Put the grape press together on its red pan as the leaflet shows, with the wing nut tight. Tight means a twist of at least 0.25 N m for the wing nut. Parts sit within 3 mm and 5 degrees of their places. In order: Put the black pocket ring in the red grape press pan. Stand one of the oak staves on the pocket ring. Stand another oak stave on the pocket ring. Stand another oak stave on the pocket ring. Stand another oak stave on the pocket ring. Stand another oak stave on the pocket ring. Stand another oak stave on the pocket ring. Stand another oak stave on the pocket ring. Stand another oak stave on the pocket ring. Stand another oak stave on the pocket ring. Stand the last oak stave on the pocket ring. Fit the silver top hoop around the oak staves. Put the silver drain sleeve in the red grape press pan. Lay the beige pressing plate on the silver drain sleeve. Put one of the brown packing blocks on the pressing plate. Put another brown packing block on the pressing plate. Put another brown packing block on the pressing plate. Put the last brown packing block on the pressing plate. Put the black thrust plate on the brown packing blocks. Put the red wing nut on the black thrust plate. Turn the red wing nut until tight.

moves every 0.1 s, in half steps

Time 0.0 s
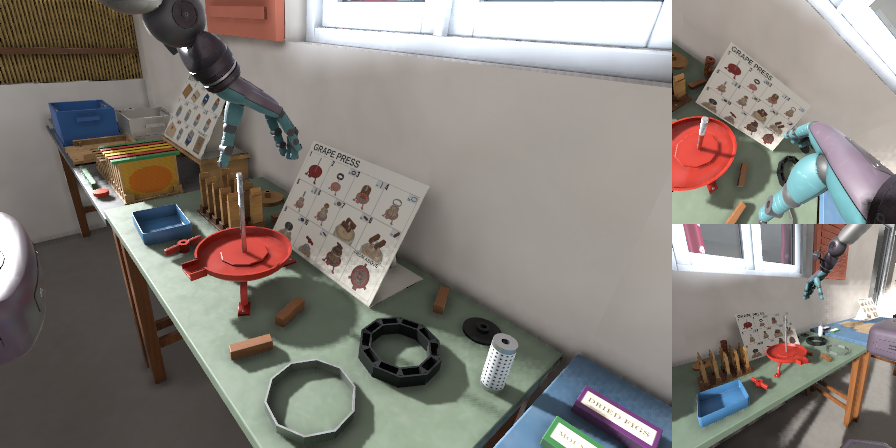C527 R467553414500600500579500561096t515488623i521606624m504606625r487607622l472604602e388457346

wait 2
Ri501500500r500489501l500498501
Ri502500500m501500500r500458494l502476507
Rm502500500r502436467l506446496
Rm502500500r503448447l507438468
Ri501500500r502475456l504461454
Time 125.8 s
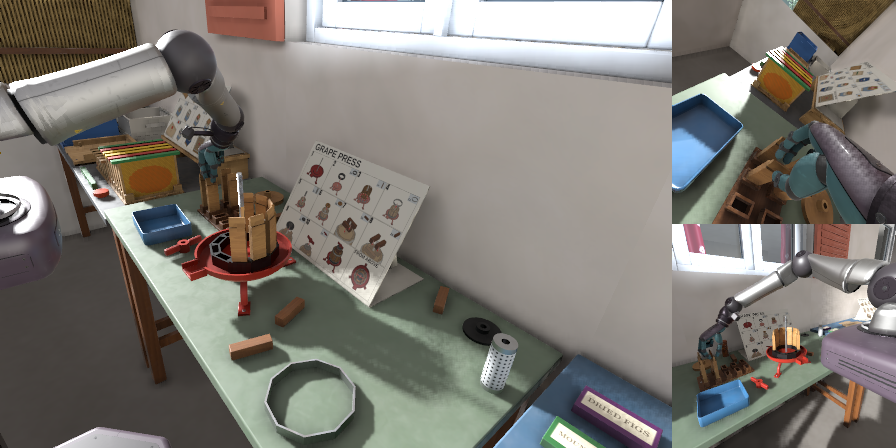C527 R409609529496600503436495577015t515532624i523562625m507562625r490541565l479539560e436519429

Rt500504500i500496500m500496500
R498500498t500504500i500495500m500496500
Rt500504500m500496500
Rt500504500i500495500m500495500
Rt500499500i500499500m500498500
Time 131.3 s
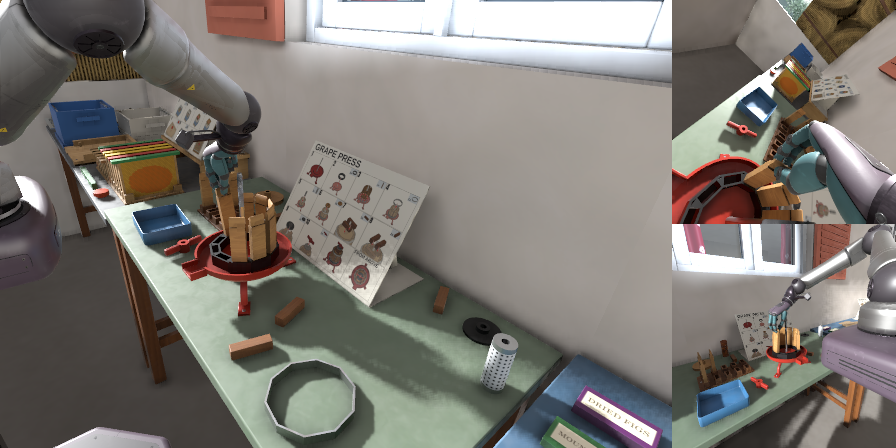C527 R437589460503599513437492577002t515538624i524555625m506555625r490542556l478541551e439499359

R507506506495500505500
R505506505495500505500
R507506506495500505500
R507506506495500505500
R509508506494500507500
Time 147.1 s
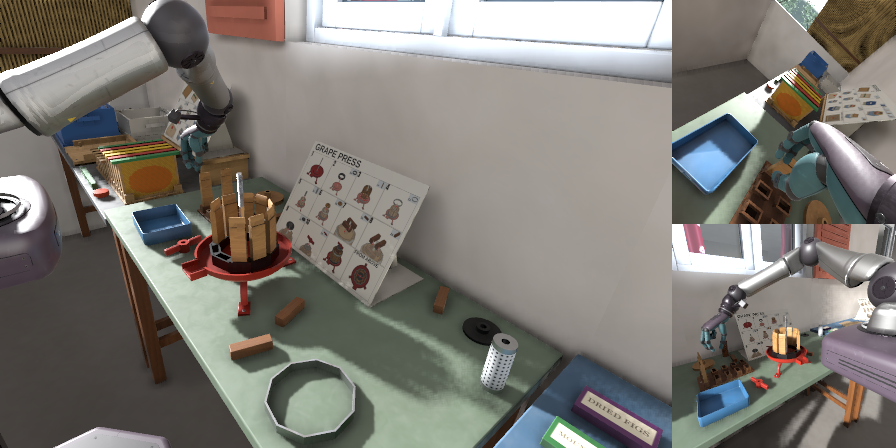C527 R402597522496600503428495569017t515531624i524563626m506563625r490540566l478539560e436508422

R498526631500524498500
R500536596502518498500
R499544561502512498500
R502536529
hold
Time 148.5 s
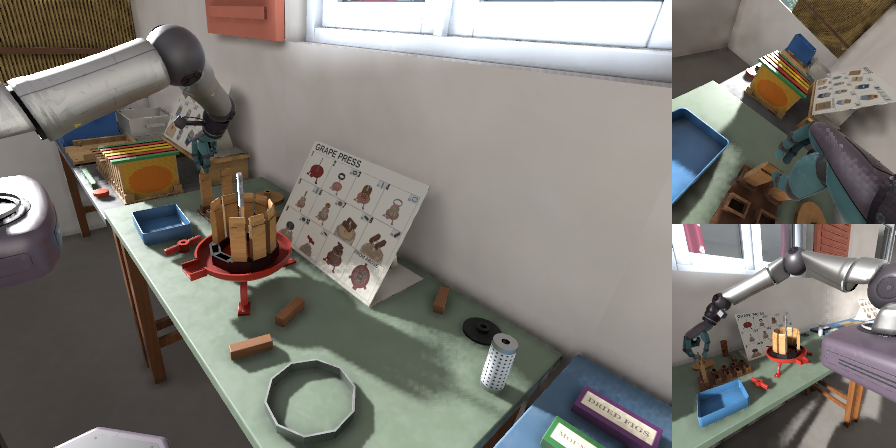C527 R402604538497600504436495577017t515531624i524563626m506563625r490540566l478539560e429517437

hold
hold
R498512498
R498524498
R498532498
R498530498t500504500i500494500m500495500
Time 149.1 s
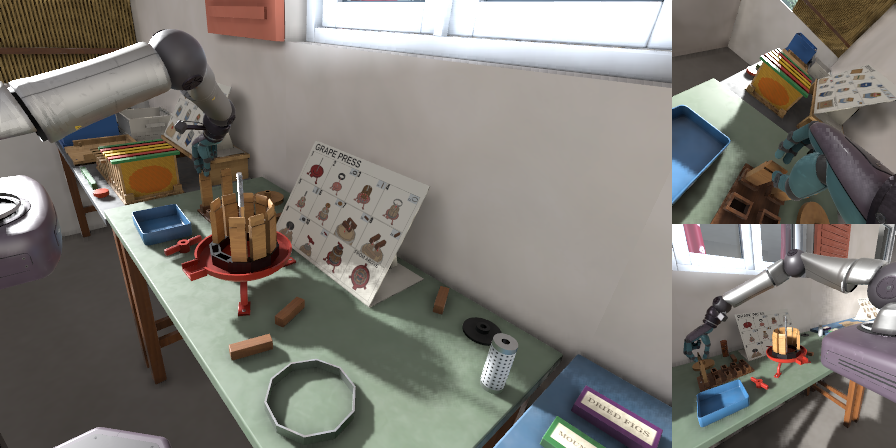C527 R402608538497600504436495577017t515531624i524563626m506563625r490540566l478539560e429519438

R499520496
R500510498i500494499m500495500
Rt500503500i500493499m500495500
R500500498t500503500i500494500m500495500
Rt500503500m500495500
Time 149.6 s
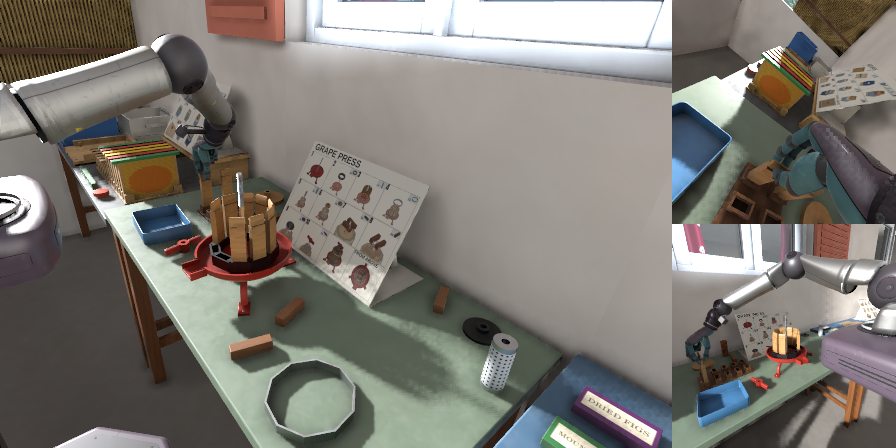C527 R402610538497600504436495576005t515535624i525554626m506555626r490540566l478539560e429521438

Rt500501500i499499500m500499500
Rt501509497i498496498m500497498r500500499l500500499
Rt502518493i497492496m499494496r500500497l501500497
Rt502523491i497489495m499490495
R498492498m499490495r500500497l501501497
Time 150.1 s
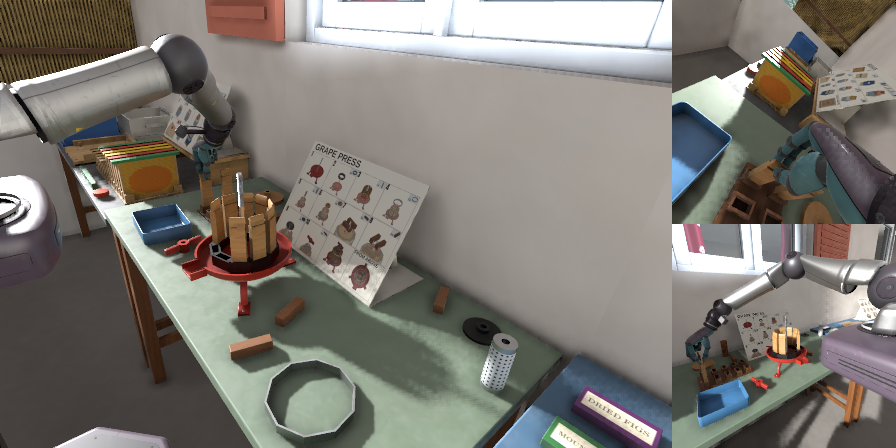C527 R402610538497600504436495576002t515537624i523554625m506554625r490540564l479539557e429521438

R499466496i498488495r500500497l501501497
R498438491500498500500
R493426468500492498500r500500497l500500498
R483434437500482498500r500500497l500500498
R473448398503470497500
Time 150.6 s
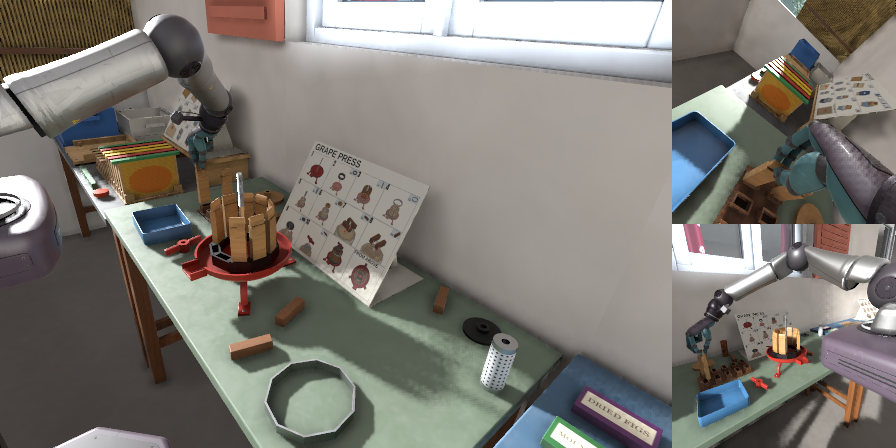C527 R400599532497600504432495573002t515537624i524553625m506554625r491540559l479540554e430513434

R466460366505460497500r500501497l500501498e545456407
R460468344505454497500e548460394
R459472331504452499500e545464387
R466472327504448499500r499501499l500501499
R479470325506446499500
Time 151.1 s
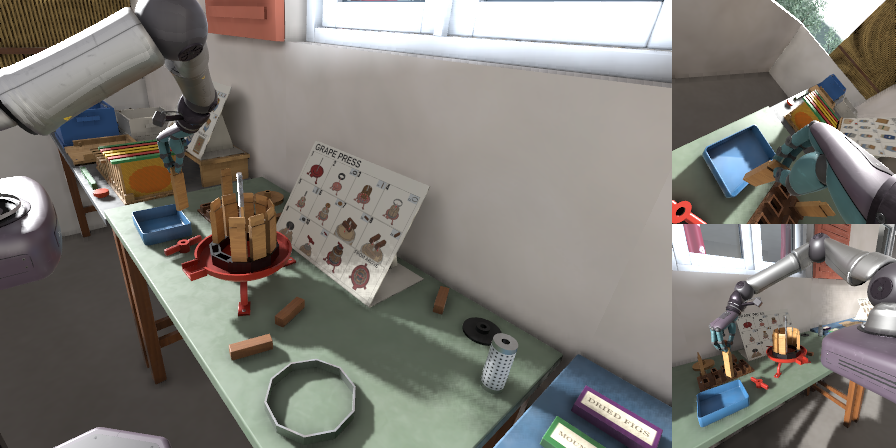C527 R393593501498600507412495547002t515537624i524553625m506554625r490541557l479541552e438504413

R501470326506444499500
R523470327506442499500r500502499
R550470335506442499500
R575468344506442501500
R598470358506442501500
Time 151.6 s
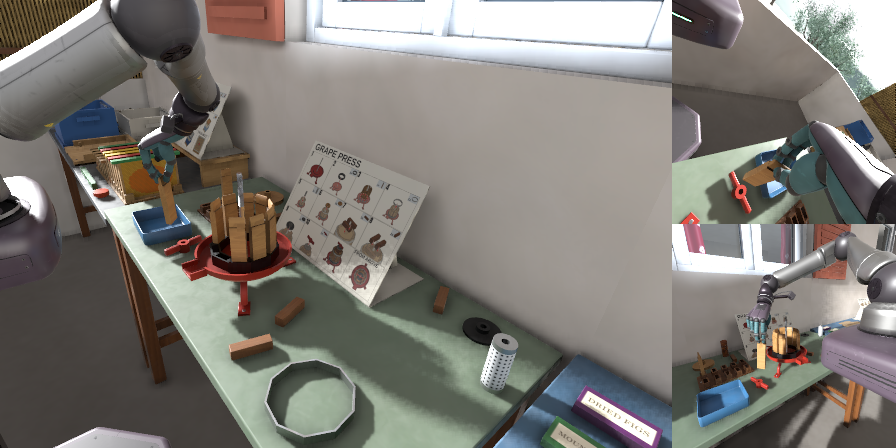C527 R401587468495599511401494510002t515537624i524553625m506554625r490543556l478542551e444502386

R614470369504444501500
R626472380504446501500
R631474387503450503500
R625476396503454503500
R610484409502460502500
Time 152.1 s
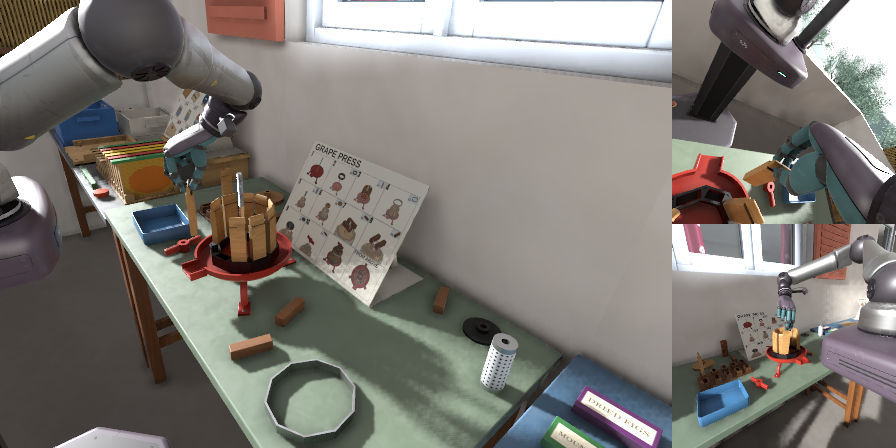C527 R425581445490599513404494474002t515537624i524553625m506554625r490543556l478542551e445505368

R582504432502470500500
R555524455500480500500
R530528476500488500500
hold
hold
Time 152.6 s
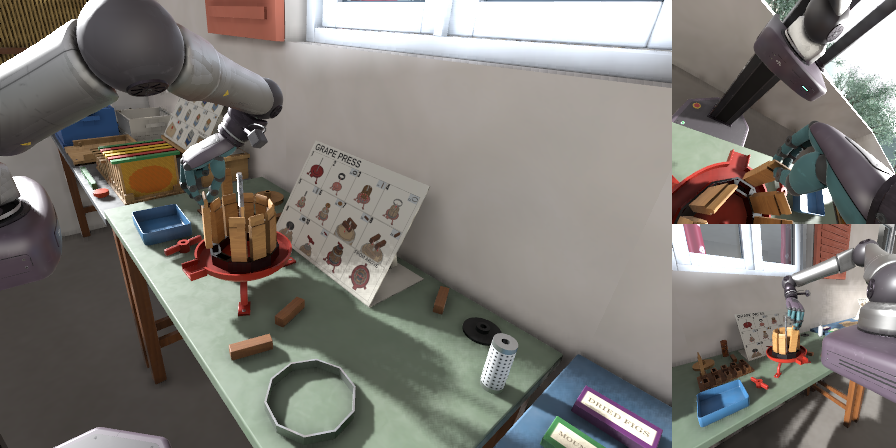C527 R434585438488598513407493463002t515537624i524553625m506554625r490543556l478542551e446509364

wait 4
R498500500
hold
R498502502
hold
R498500500
hold
hold
R505502503500504500500
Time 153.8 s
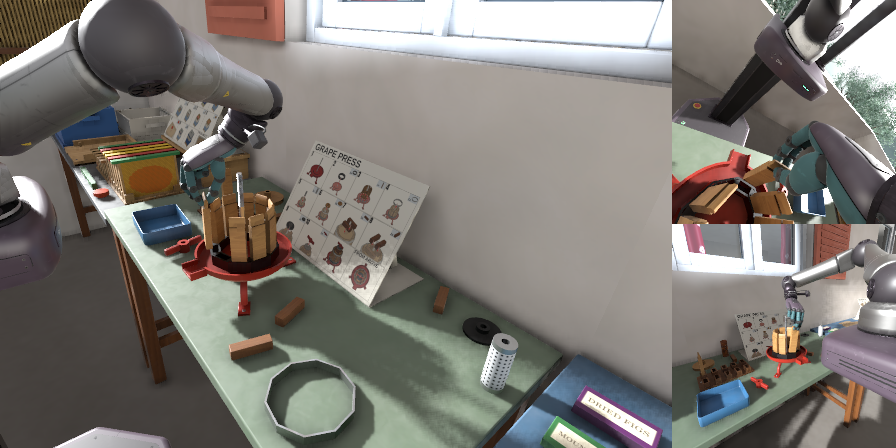C527 R434585438488599512407493463002t515537624i524553625m506554625r490543556l478542551e446509364

R511508506502506498500
R512512509502508498500
R511512506
R507508506502504500500
hold
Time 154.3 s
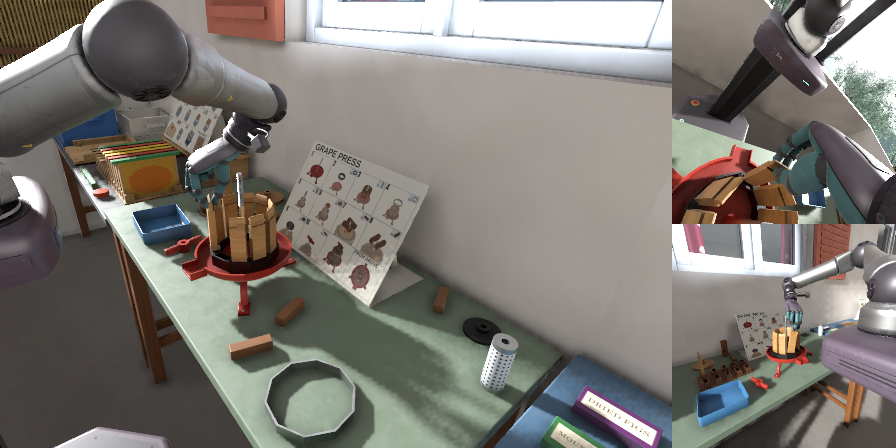C527 R436587439489598514406494466002t515537624i524553625m506554625r490543556l478542551e446510364

hold
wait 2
R498500498
R498502498
R498504498500498498500
R498506500
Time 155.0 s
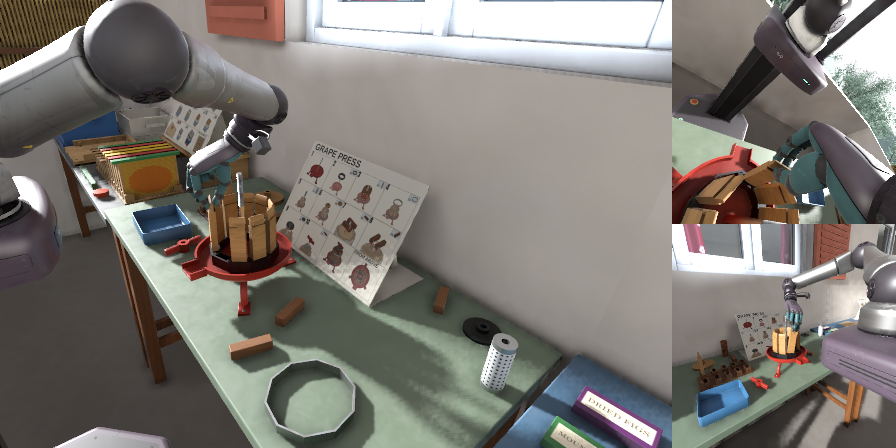C527 R436587439489598514406494466002t515537624i524553625m506554625r490543556l478542551e447511364

R498506498
R501504496
R501502494
R502500492
R501500496
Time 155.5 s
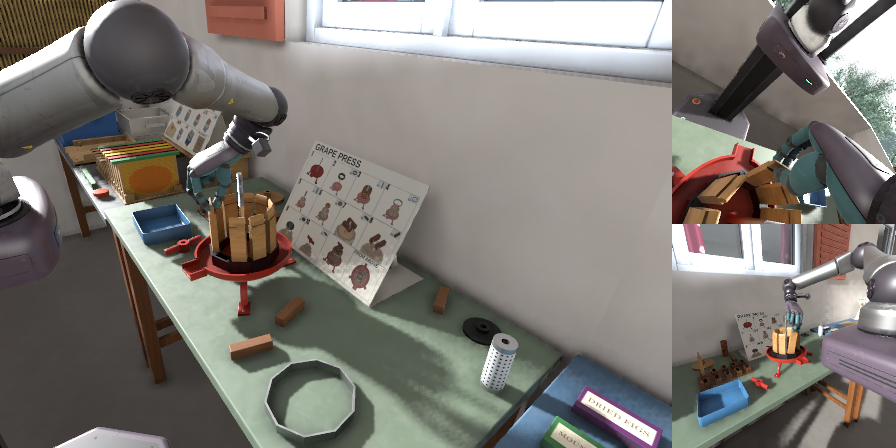C527 R437588439489598514406495466002t515537624i524553625m506554625r490543556l478542551e447511364

R498500502496500499500
R496500509493502496500
R493500513489500496500
R493500513489500496500t504521491
R494502511491500496500
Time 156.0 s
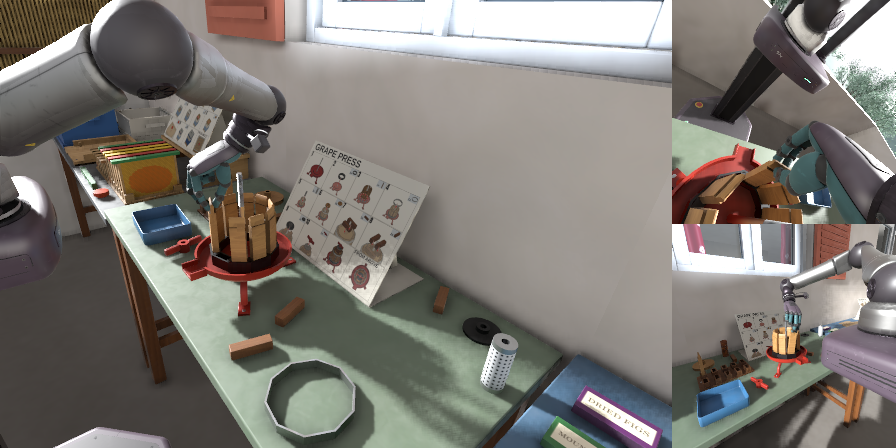C527 R436589440491599509406495466001t515537624i524553625m506554625r490543556l478542551e447510368

R494504509493500496500
R496506507495500497500
R496506507495500497500
R496506509495500497500
R494506509493500496500
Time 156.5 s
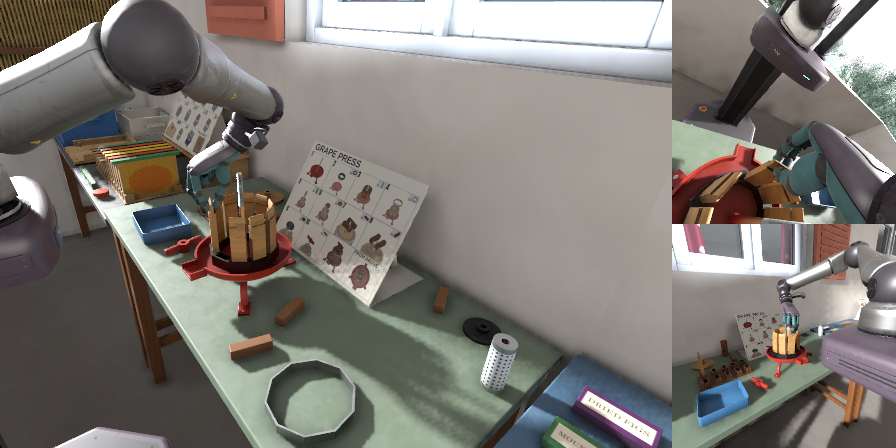C527 R436590442493600505406495466001t516537624i524553625m506554625r490543556l478542551e447509372

R494506511491500496500e506506522
R494508509e506508522
R497510505
R498512502498500500500
R498512500
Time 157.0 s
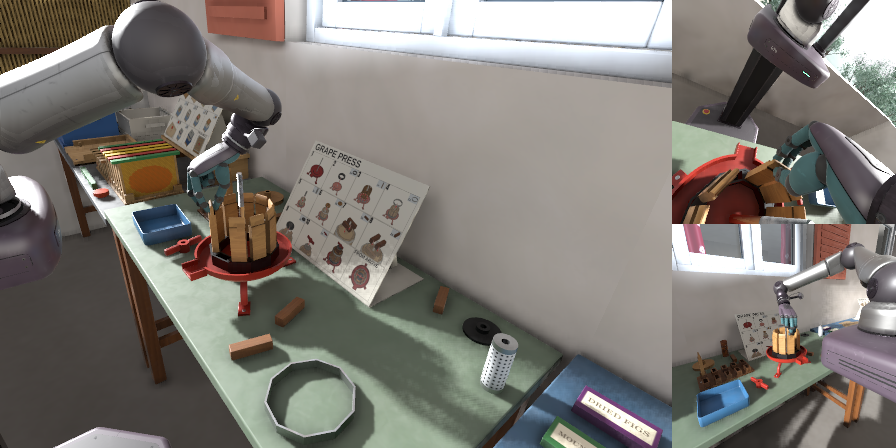C527 R435592443495600500406495467001t516537624i524553625m506554625r490543556l478542551e448511375

R498514500t501512496i498493497m500495497
R498514500t500501500i500499500m500499500
R498512500t500498500i500502500m500502500
Rt500496500i500504500m500504500
Rt500495499i500510500m500508499r500499502l500499502
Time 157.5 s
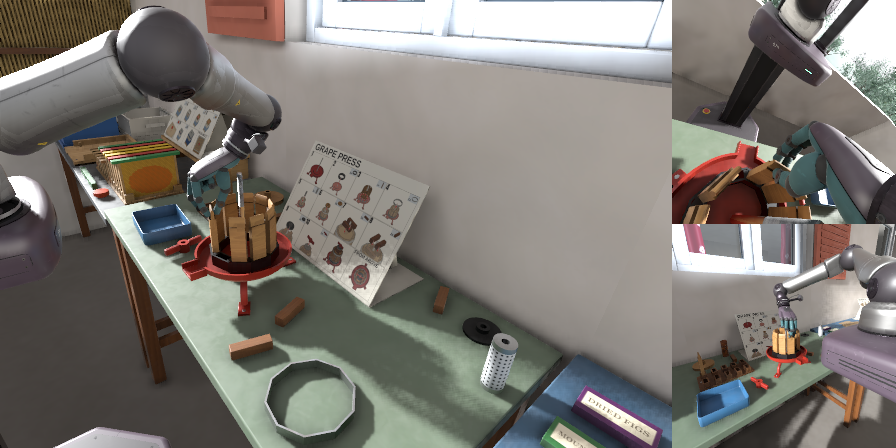C527 R435594444495600500406495467006t515534624i525555626m507556625r490543556l478542551e449512376

Rt500495500i500508500m500507500r500498504
Rt500498500i499505500m500504500r500499503l500498505
Rt500500501r500499506l500499503
R498496498
R498474500r500500504l501500502
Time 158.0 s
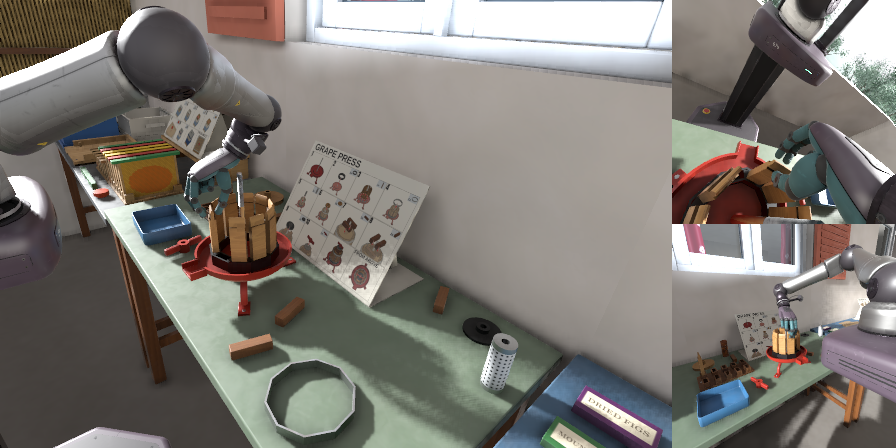C527 R435594443495600500406495467017t515531624i524563626m507562625r490541563l478540556e449512376

R497450503500502500500r500500502
R488442520500508500500r500500502
R477454542500516500500l500500502
R457478575500526500500r500499501
R445500603500536500500
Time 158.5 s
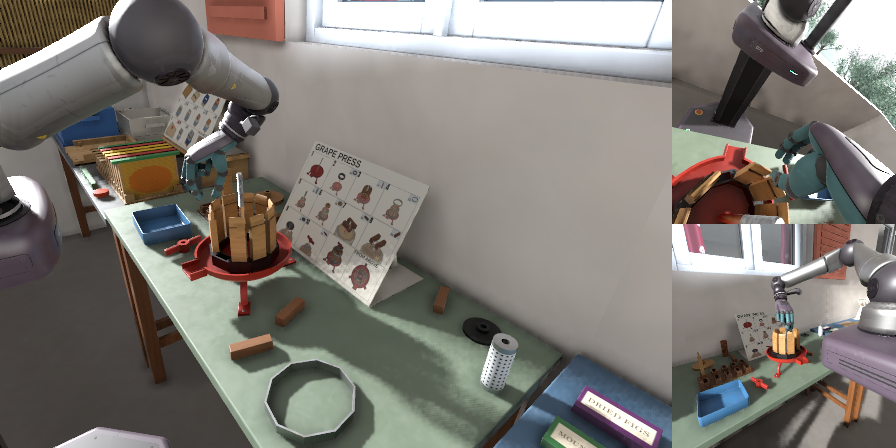C527 R432586449495600501404495474017t515531625i524563626m507562625r490541566l479539559e447508378

R432514626500544500500l500500501
R427520638500548500500e502518584
R428522644500550500500e499520590
R433522649500552500500e494522593
R440522653500554500500e487520597
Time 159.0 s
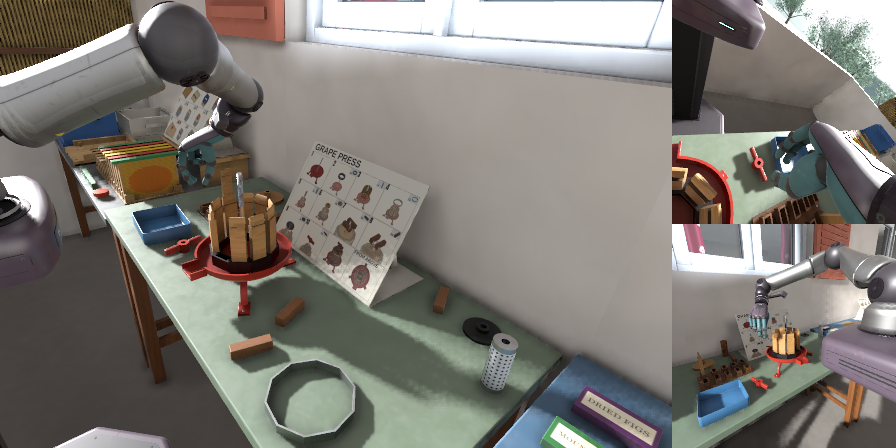C527 R419589476495600501400495506017t515531625i524563626m507562625r490540566l478539559e447510395

R452522657500554500500e482522601
R465522660502554500500
R477522661502554498500
R489522663502554498500
R499522664500554498500
